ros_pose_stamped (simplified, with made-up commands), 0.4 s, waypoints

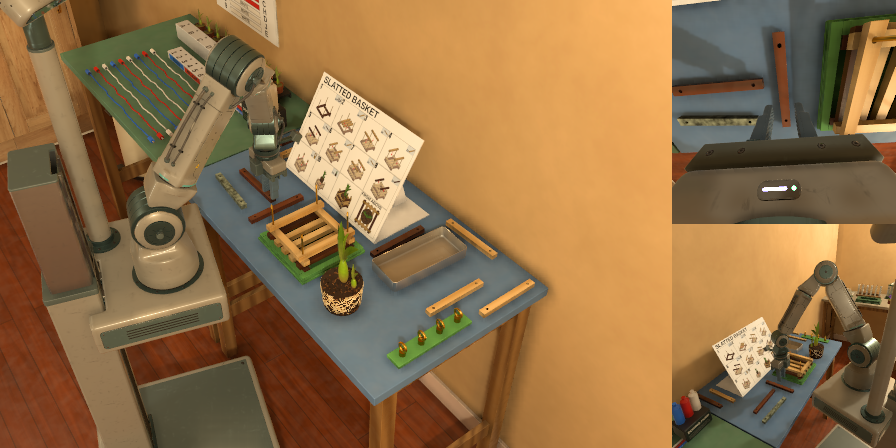R 366 226 78, 0 1 -100, 30 -95 -1, 30. Base. Camera 55 -1263 1298, 24 71 -66, 94 -33 -2
pose: {position: {x: 0.3658, y: 0.2262, z: 0.0776}, orientation: {x: -0.989, y: -0.150, z: 0.001, w: 0.003}}
gripper: {position: 0.0301}
base: {forward: 0.0000, left: 0.0000, turn_left: 0.000}

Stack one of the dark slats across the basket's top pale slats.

pose: {position: {x: 0.3655, y: 0.2266, z: 0.0157}, orientation: {x: -0.989, y: -0.150, z: -0.002, w: 0.001}}
